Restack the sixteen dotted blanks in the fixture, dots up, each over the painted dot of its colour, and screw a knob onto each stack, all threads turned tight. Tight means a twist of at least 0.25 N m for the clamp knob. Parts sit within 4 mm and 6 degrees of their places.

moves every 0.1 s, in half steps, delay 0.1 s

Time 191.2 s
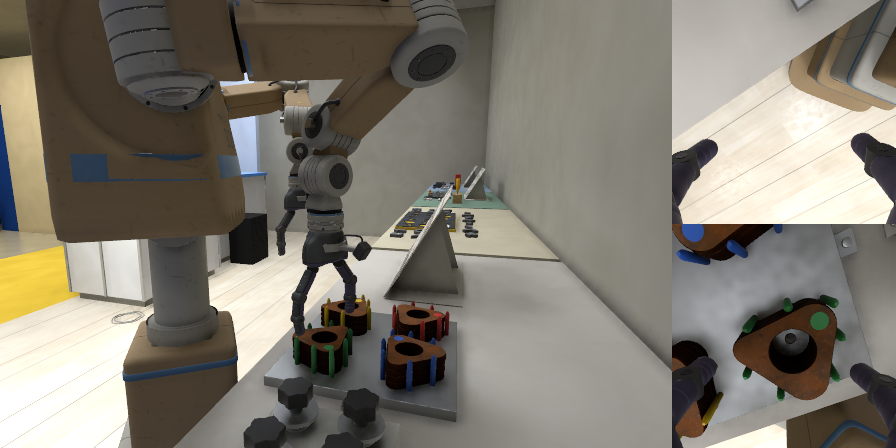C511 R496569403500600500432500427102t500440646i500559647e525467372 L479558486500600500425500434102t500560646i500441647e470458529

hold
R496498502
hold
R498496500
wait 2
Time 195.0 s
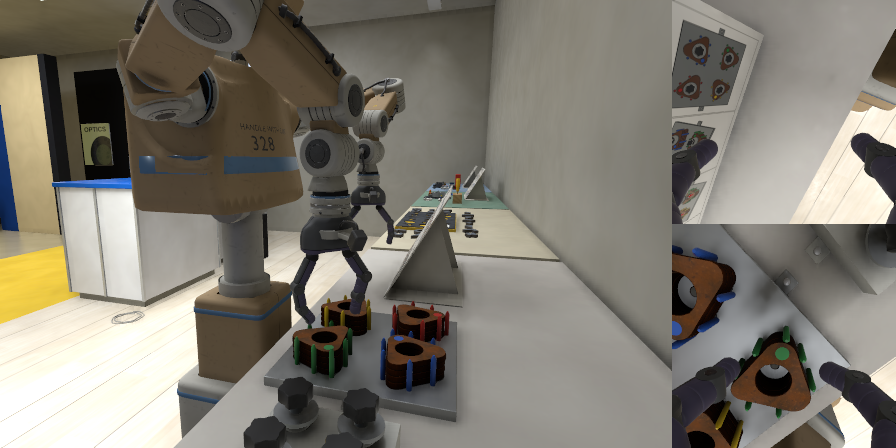C511 R500561382500600501412500452057t500461647i500535647e466462350 L523558503500600500401500489102t500560646i500441647e540458545

R524500387497478499500t500506499i500486498
R525502388497478499500t500502499i500497499e471514481
R523504397499480498500t500510499i500489498e487518492
R519506411499482498500t500503500i500506501
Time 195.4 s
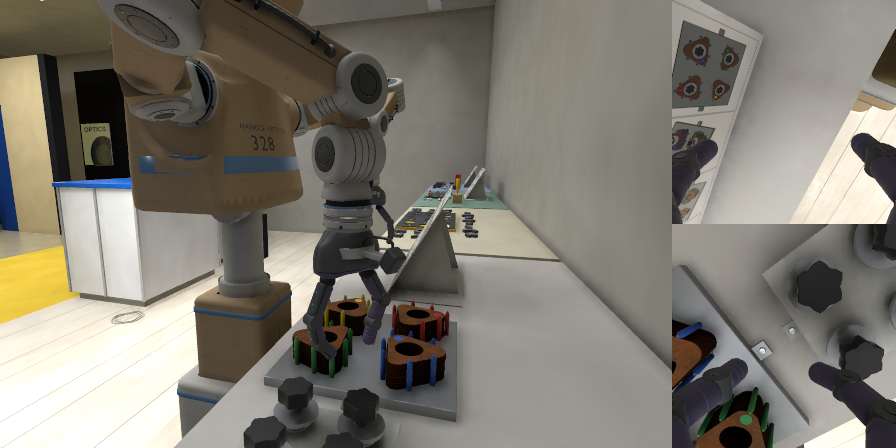C511 R505562358500600501420500439044t500466645i500527645e459465346 L523558503500600500401500489102t500560646i500441647e540458545

R516504432497486499500
R511502455497490499500
R506498480497494499500
hold
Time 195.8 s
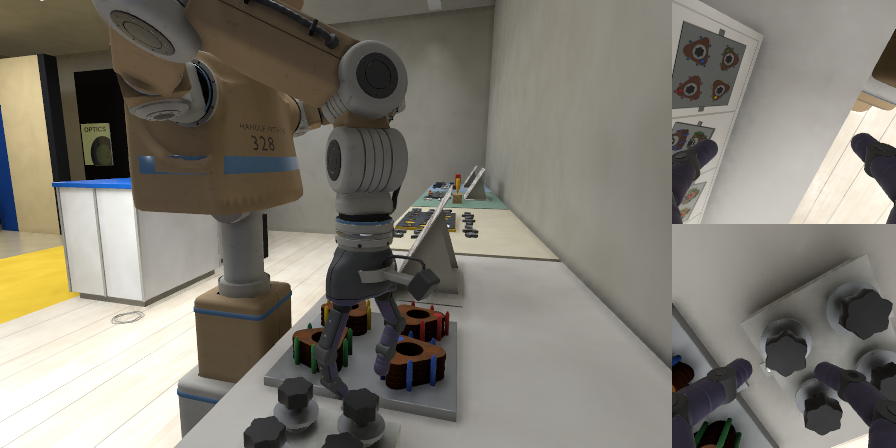C511 R507563347499600500425500433047t500468646i500532647e460466346 L523558503500600500401500489102t500560646i500441647e540458545

R499496503
hold
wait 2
R498496504
R499496506
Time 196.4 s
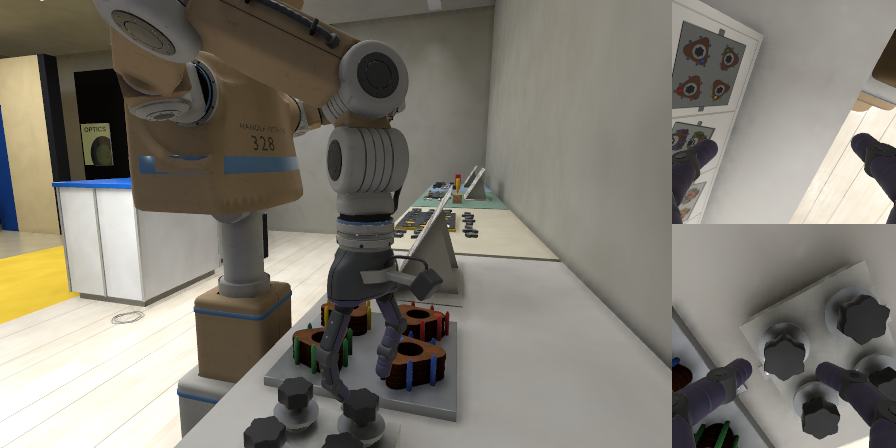C511 R507563347500600500426500433048t500468646i500532647e460466346 L523558503500600500401500489102t500560646i500441647e540458545

hold
R498496504
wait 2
R497512502
R497526502e503528498
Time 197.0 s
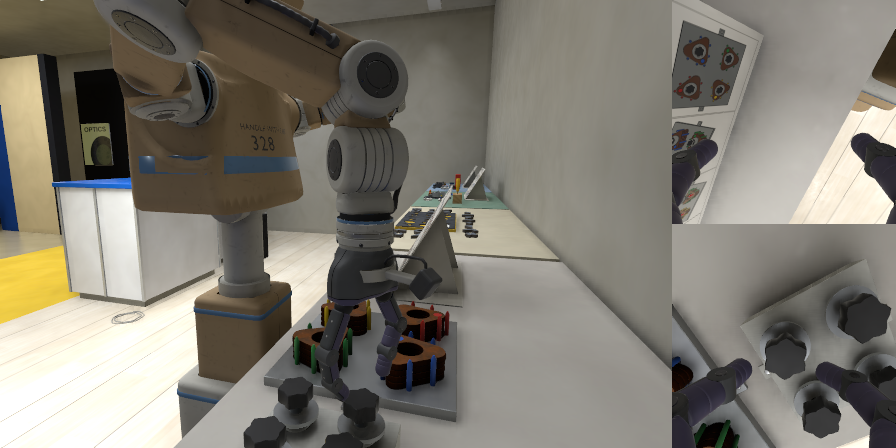C511 R507563347500600500426500433048t500468646i500532647e460466346 L523558503500600500401500489102t500560646i500441647e540458545

R497530502
R497526502t500505500i500494500
R497516502t500511500i500488500
R497506502t500511500i500488500
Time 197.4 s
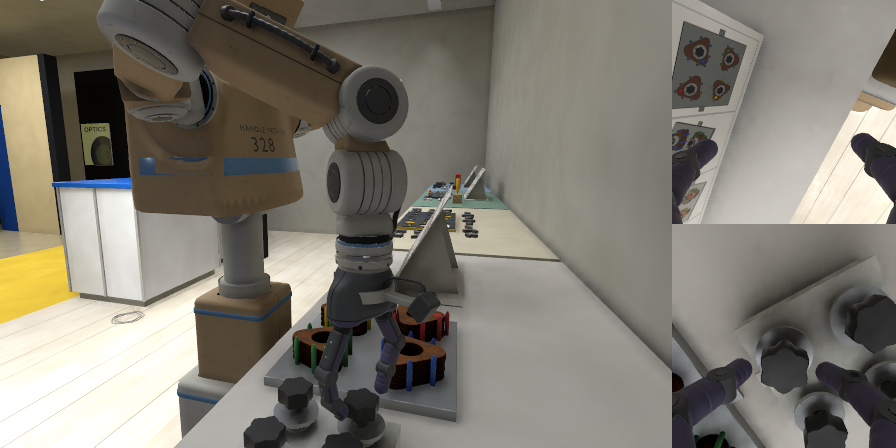C511 R507570347499600500426499433043t500470646i500530647e461471346 L523558503500600500401500489102t500560646i500441647e540458545

Rt500502500i500498500
R498498504t500507498i500488496
Rt500516494i500475490
Rt500522491i500467485
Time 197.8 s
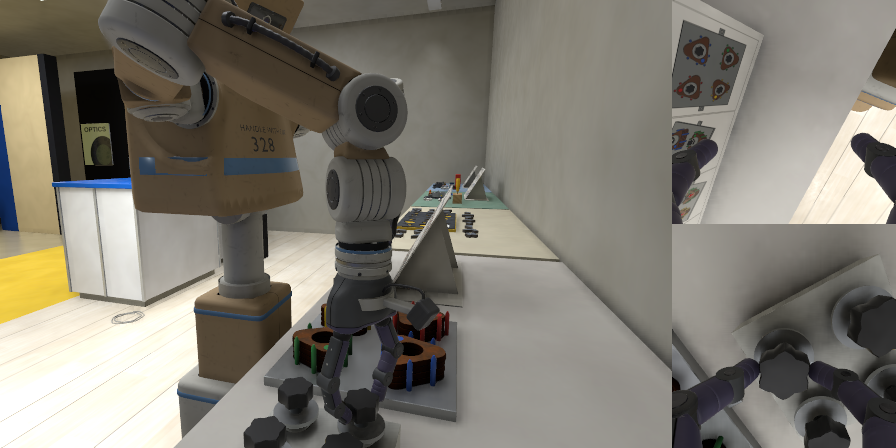C511 R507570347500600500425500433034t500474646i500525647e461471346 L523558503500600500401500489102t500560646i500441647e540458545

R498492504i500469486
R498472504t500523492i500467486
R499446503
R499426503t500522492
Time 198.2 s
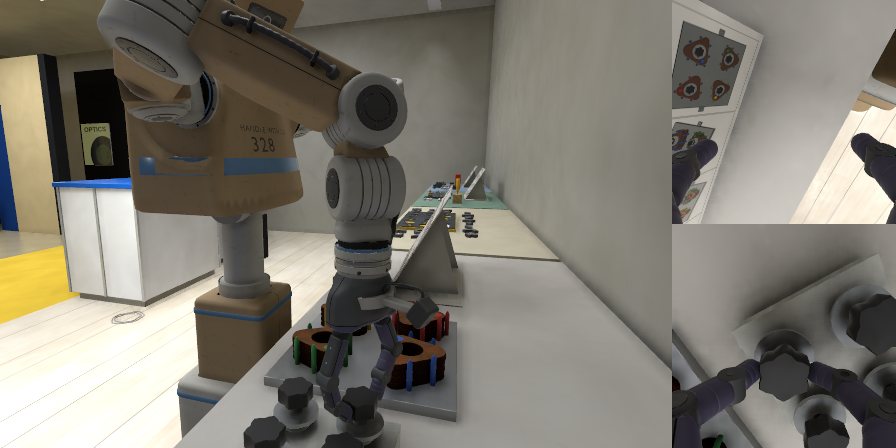C511 R507567347500600500426500433032t500475645i500525646e460469346 L523558503500600500401500489102t500560646i500441647e540458545

R499418506500498500500t500520493i500470488
R505424518500492500500t500522491i500467485
R513438535500482500500
R523458561500468500500
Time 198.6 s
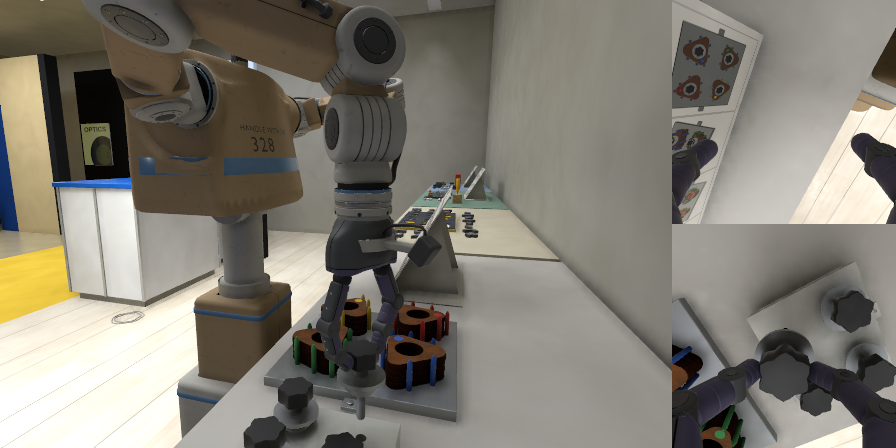C511 R508552349501600500428500430032t500476645i500525646e458462346 L522558503500600500401500489102t500560646i500441647e540458545

R532478582501456502500i500467486
R537488593500450500500
R537490597500448500500
R536492596500450500500
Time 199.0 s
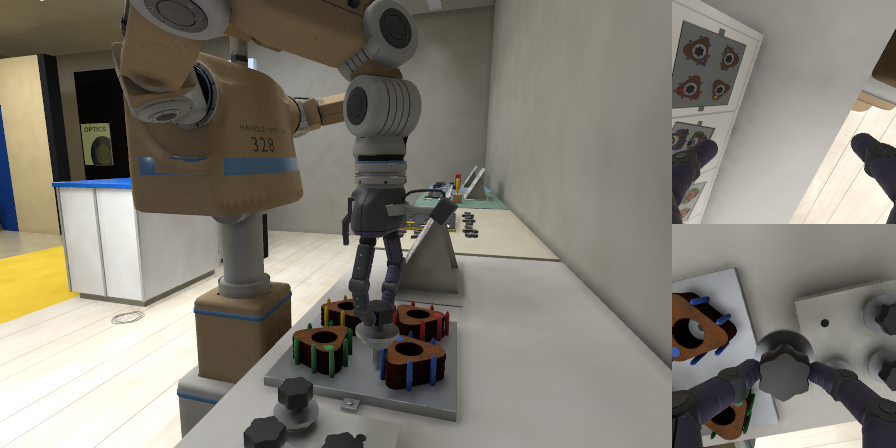C511 R515548366500600500454500411032t500476645i500525646e469459353 L523558503500600500401500489102t500560646i500441647e540458545

R536494596500450500500
R537498597500448500500
R536500596500448500500e561492565
R536500596502450499500e558494570
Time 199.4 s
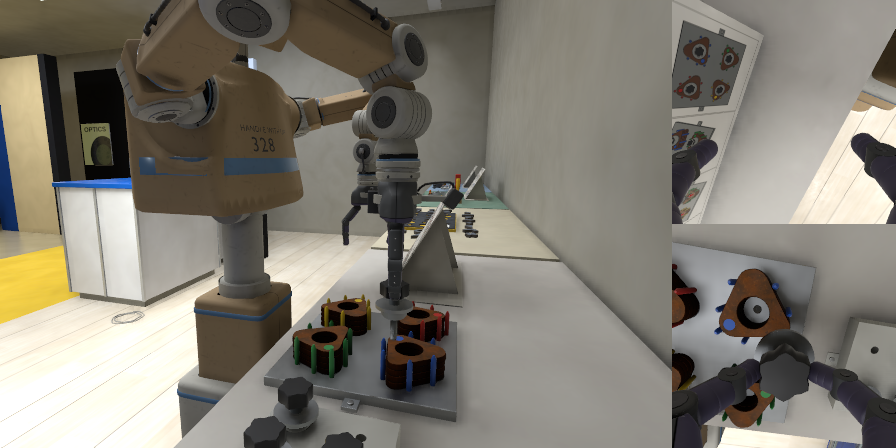C511 R524548386500600499490499400032t500476645i500525646e481457365 L523558503500600500401500489102t500560646i500441647e540458545

R538502595502448499500e554496575
R536508591500450500500e550508577
R536508591500450500500e546510582
R535512594502448499500e543514589
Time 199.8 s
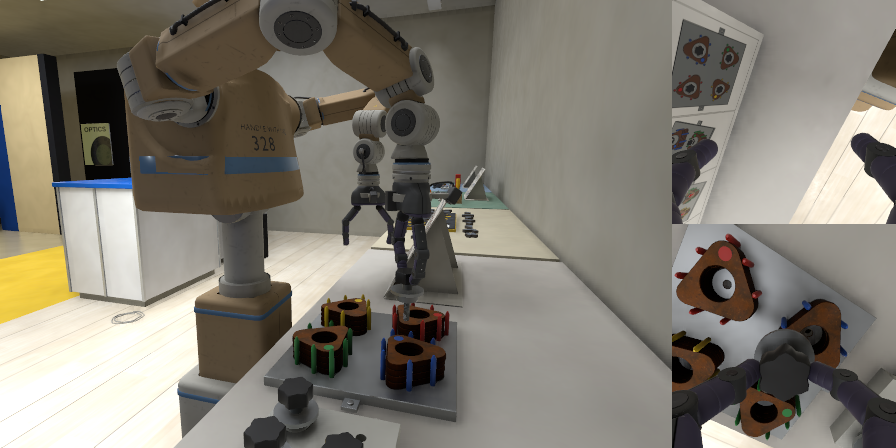C511 R532550406500600499528500404032t500476645i500525646e492458381 L523558504500600500401500489102t500560646i500441647e540458545

R534516588501452497500e535514587
R525534572501462497500
R518552550502472499500
R509552525502486499500
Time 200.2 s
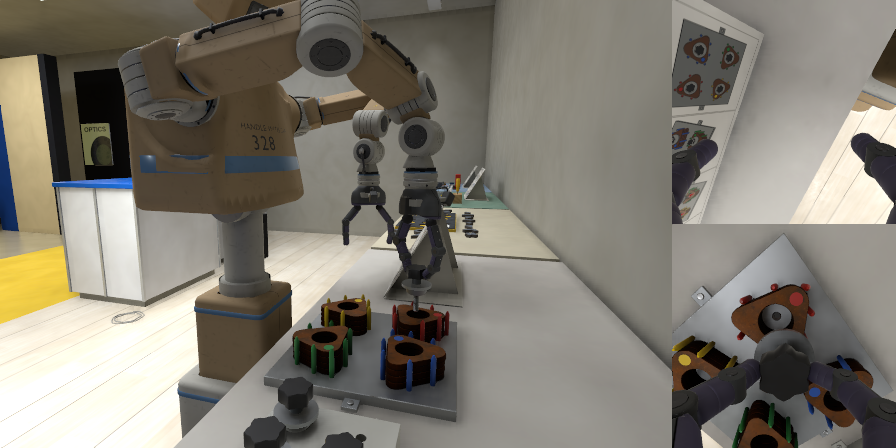C511 R539557423500600500557500418032t500476645i500525646e498463397 L523558504500600500401500489102t500560646i500441647e540458545

R500542507
R496522498499500498500
hold
hold
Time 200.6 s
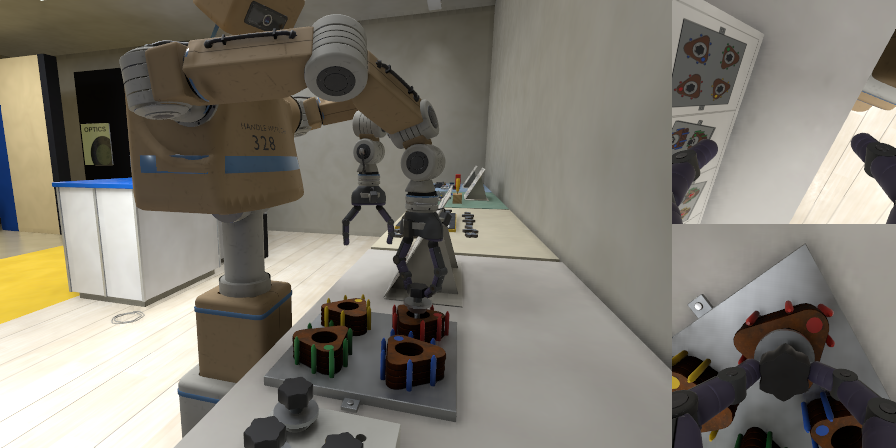C511 R540565425500600500560500420032t500476645i500525646e499468399 L523558504500600500401500489102t500560646i500441647e540458545

hold
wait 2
R495496496
R494496494
hold
